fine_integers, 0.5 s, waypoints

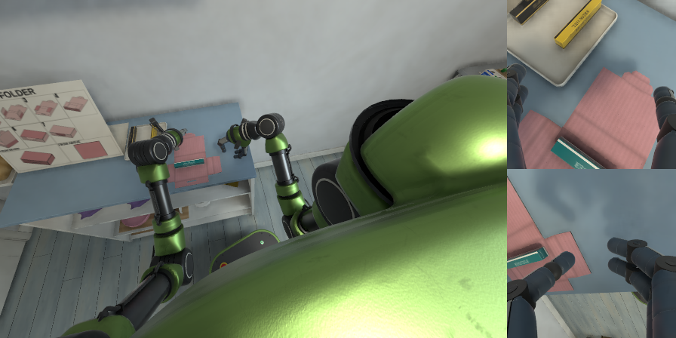R 477 -153 61, 23 29 -93, -57 -73 -37, 33, tips 0 -26 145, 12 24 147, -12 24 147. L 633 42 90, 68 13 -72, 19 -98 0, 126, tips 0 75 146, 12 -73 147, -12 -74 146. Base. Camera 88 -33 674, 40 -23 -89, -51 -86 0
47665,-15337,6089,-26227,9048,-1737,3316,0,-2583,14524,1151,2443,14679,-1151,2443,14679,63254,4221,9035,-28403,-2717,-11384,12610,0,7541,14553,1151,-7306,14713,-1152,-7395,14646,0,0,0

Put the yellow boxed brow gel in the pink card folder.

47658,-15328,6093,-26231,9047,-1735,3302,0,-2548,14543,1152,2430,14685,-1152,2430,14685,74490,8049,8862,-25619,-10967,-8116,12610,0,7536,14556,1151,-7341,14699,-1151,-7446,14690,8,-10,-3
